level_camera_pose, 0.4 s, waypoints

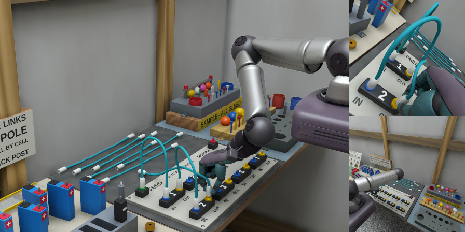R 119 645 1159, -5 100 3, -85 -6 52, 2, tips 17 36 124, 15 60 126, 7 45 64, -10 43 56, -22 41 51. Base. Camera 714, 1 35 94, 100 -3 0
R530661540495600503415494552002t500500500i500500500m500500500r500500500l500500500 B500500500

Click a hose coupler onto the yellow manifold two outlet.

R530666540496600504415494552000t503537481i508463479
